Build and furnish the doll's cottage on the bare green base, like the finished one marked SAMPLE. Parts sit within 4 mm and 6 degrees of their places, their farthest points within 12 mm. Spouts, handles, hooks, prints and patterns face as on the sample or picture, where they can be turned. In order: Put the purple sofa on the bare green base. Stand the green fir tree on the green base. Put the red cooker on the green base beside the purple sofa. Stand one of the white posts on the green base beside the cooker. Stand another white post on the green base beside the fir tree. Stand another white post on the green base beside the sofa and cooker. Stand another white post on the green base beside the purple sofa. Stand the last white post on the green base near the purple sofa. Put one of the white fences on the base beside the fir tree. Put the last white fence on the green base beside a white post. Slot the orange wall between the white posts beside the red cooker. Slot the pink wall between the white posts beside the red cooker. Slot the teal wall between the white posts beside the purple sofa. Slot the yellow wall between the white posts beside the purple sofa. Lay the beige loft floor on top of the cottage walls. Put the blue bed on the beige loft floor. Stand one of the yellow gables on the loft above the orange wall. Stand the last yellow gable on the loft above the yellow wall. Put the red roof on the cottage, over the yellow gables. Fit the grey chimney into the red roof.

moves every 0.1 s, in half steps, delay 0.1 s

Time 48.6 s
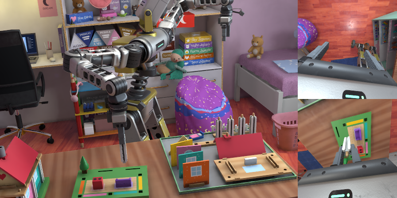C522 R464663544501600500507500400022e420598601 L602622775500600500465500406110e542573814

R416508436e504514494
R418508436
R416508436
R419512439
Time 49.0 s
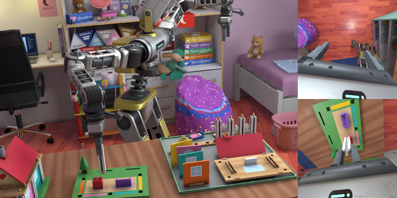C522 R447665532501600500507500400022e421600599 L602622775500600500465500406110e542573814

R425516443
R439528452
R456540464
R473540477
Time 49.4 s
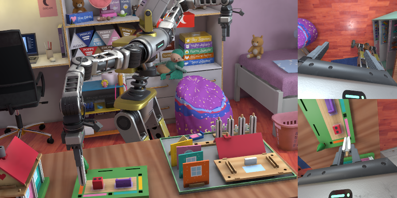C522 R431671520501600500507500400022e430605591 L602622775500600500465500406110e542573814

R488532490
R496518497
R499508498
R502504499
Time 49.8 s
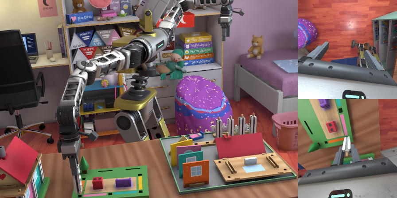C522 R429675519500600500507500400022e432607589 L602622775500600500465500406110e542573814

hold
hold
hold
R496504502503500496500
R495508503
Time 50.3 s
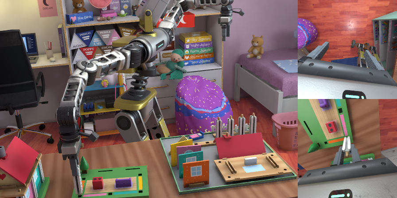C522 R429676518500600500507500400022e433607589 L602622775500600500465500406110e542573814

R496512502501502497500
R498514501
R500514500
R500516500
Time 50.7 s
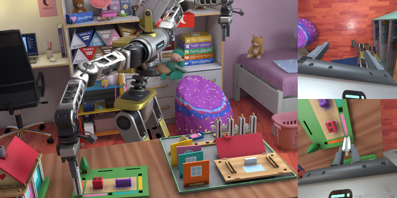C522 R429679519503600501506501400022e434608588 L602622775500600500465500406110e542573814

R500518500
R500524500
R500524500
hold
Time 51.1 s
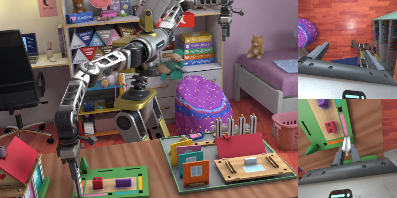C522 R428680519503600500506500400022e435609588 L602622776500600500465500406110e542573814

hold
hold
R503524501
R503530501
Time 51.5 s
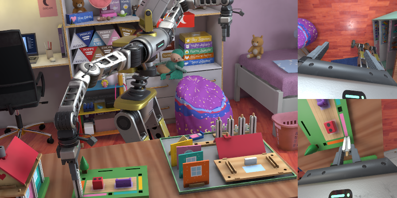C522 R428681519503600500506500400022e435609588 L602622776500600500465500406110e542573814

hold
R500520500
hold
hold
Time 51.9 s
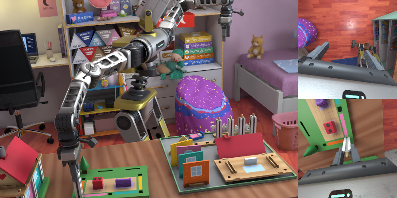C522 R429682519503600500506500400023e436610587 L602622776500600500465500406110e542573814

R500510500502498499500
R500502500502498499515
hold
hold
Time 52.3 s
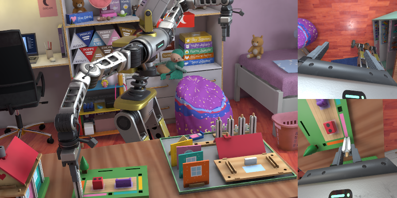C522 R429682519503600501506501400038e435609588 L602622775500600500465500406110e542573814

R501498502
R499494503
R498480501
R500462500
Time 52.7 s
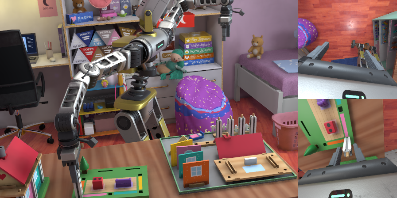C522 R428680519503600501507501400038e434608588 L602621775500600500465500406110e542573814

R509440505e478480515
R517426512e469476519
R541444529e458476532
R567470547
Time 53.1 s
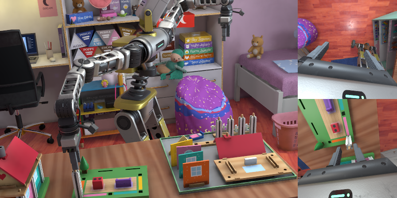C522 R433667522503600501507501400038e428604593 L602622775500600500465500406110e542573814

R585486556
R591494563
R593498564500500500500
R593500564
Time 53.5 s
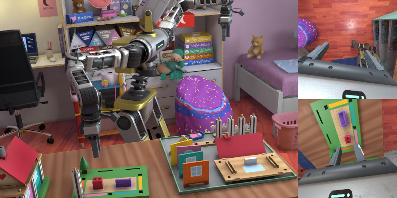C522 R452664535502600500507500400038e421599599 L602621775500600500465500406110e542573814

R594500565502498499500e495498504
R594498565e503502496
R593498564e509500491
R593500564501500502500e518502482
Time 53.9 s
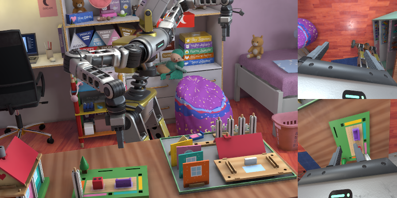C522 R472664549502600501508500400038e421598599 L602622775500600500465500406110e542573814

R592500562e523506478
R592498562e531510472
R591498563
R593496564
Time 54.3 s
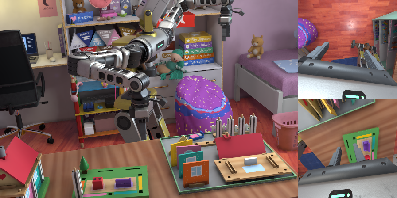C522 R493664562501600501508500400038e428600593 L602621775500600500465500406110e542573814

R593498564502498499500
R592498562500498500500
R591498563
R591498563
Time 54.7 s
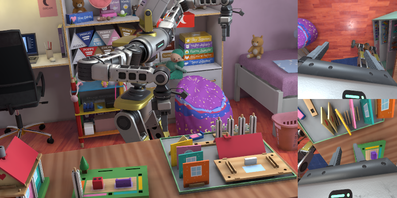C522 R513663576501600500509500400038e441604585 L602622775500600500465500406110e542573814

R591498563
R593498564
R592498562500498500500
R592496562
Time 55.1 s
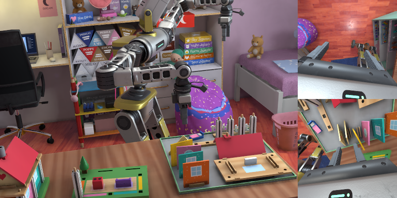C522 R533663590501600501509500400038e462611578 L602622775500600500465500406110e542573814

R592496562e611520495
R593498564500500500500
R590498561
R585498561
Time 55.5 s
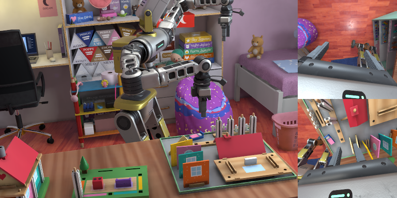C522 R553662603500600500509500400038e486616579 L602622775500600500465500406110e542573814

R575504553
R564516545500498500500
R543524528
R522528514
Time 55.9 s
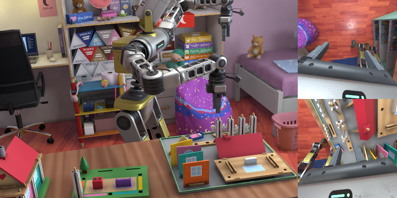C522 R567665613499600500510500401038e502618584 L602622775500600500465500406110e542573814

R509522505
R502512504
R501506502
R500502500
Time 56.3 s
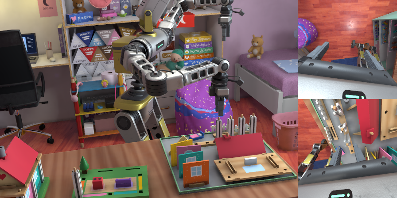C522 R568668614500600500510500401038e503620584 L602622775500600500465500406110e542573814

hold
hold
R498508501500502500500
R497518499500506500500
R497532499
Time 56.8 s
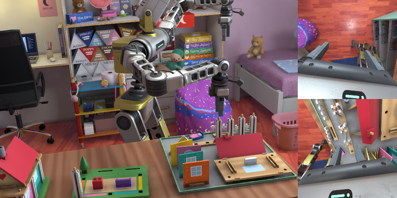C522 R568668614500600500510500400038e502620584 L602622775500600500465500406110e542573814

R500542500
R500546500
R500544500
R500534500
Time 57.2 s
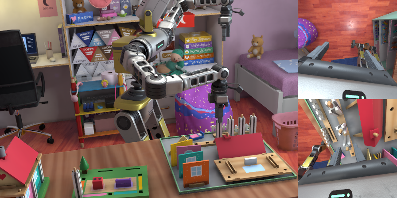C522 R568678614500600500508501400038e502624585 L602622775500600500465500406110e542573814

R500522500
hold
hold
R500500500499500498463
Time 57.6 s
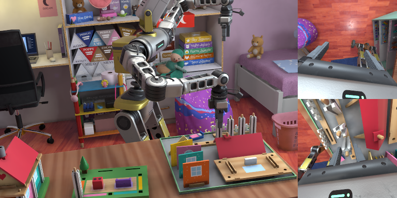C522 R568682614500600500508500400038e501625585 L602622775500600500465500406110e542573814

hold
hold
R500500500
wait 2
R500484500
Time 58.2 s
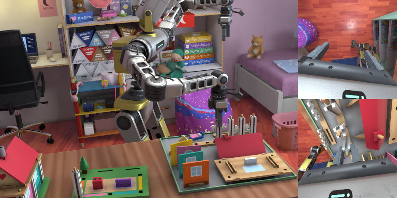C522 R568682614501600500508500400022e501625585 L602622775500600500465500406110e542573814

R497466499
R488450495
R476442487
R451446477
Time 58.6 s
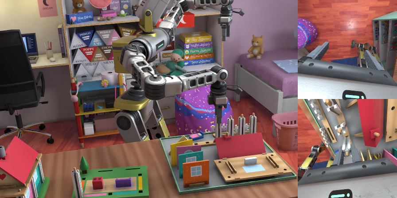C522 R566674613501600500508500400022e499622583 L602622775500600500465500406110e542573814

R428454466
R415460459501500502500
R412464456
R411466459
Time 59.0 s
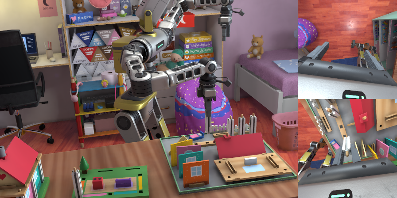C522 R550664605501600500507500400022e481616578 L602622775500600500465500406110e542573814

R410466457
R407470456
R407480456
R407492456
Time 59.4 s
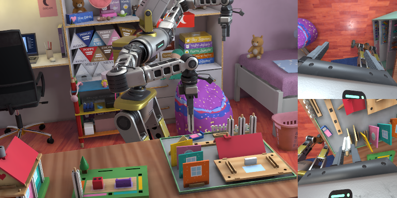C522 R530657596501600500508500400022e457610579 L602622775500600500465500406110e542573814

R407502454
R404508453
R405510455e402472550
R407510454
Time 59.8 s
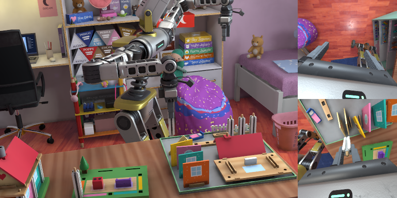C522 R509658586500600500508500400022e435602588 L602622775500600500465500406110e542573814

R407512454
R404512453
R404510453
R405510455500502500500e451492555
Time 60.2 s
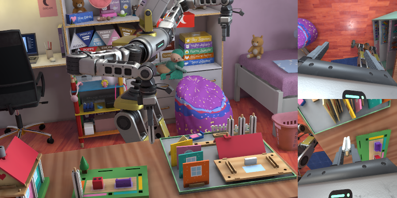C522 R489660576500600500507500400022e419597601 L602622775500600500465500406110e542573814

R405510455
R407510454
R407510454
R405512455
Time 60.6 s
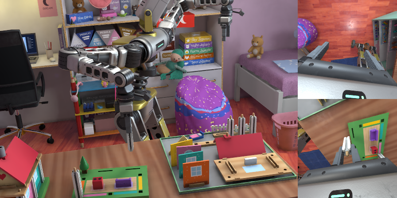C522 R468663566501600501507501400022e411596612 L602622775500600500465500406110e542573814

R405510455e484506526
R407510454e487508520
R407510454e491510513
R409512455e495508507
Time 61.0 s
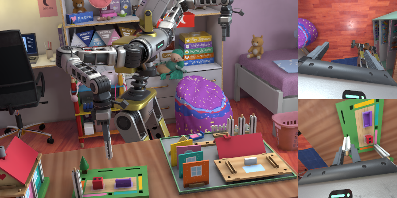C522 R447665557501600501506501400022e408598616 L602622775500600500465500406110e542573814

R414514460e499510498
R428522466e500516496
R448534474
R470536484
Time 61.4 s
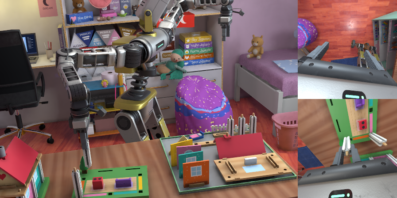C522 R430669548501600501506501400022e408601615 L602621775500600500465500406110e542573814

R487530491
R495520498
hold
R500502500
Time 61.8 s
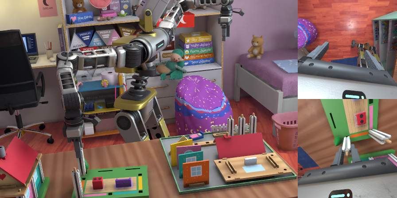C522 R427675547500600500507500400022e409602614 L602622775500600500465500406110e542573814

hold
hold
R504506498498502501500
R505514496
R503516496
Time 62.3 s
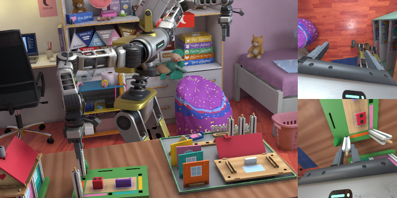C522 R427677546500600500506500400022e409603614 L602622775500600500465500406110e542573814

R501516497
R500518500
R500518500
R500526500
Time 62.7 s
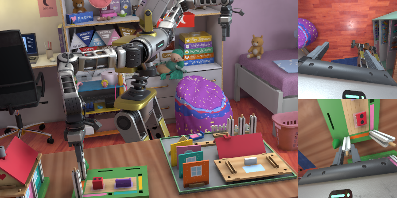C522 R427679546500600499506499400022e410604613 L602622776500600500465500406110e542573814

R500532500
hold
R499522498503500501500
hold
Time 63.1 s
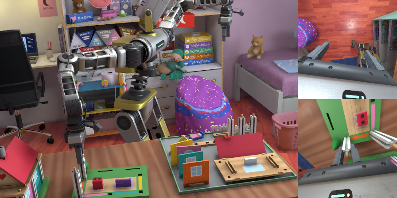C522 R427681546500600500506500400023e410604612 L602622776500600500465500406110e542573814

hold
R500510500
R500504500500500500515
R500502500
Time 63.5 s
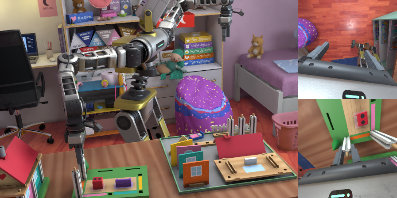C522 R427681546500600500506500400027e410604613 L602622775500600500465500406110e542573814

hold
hold
R500496500
R500480500
R501460502e495490509
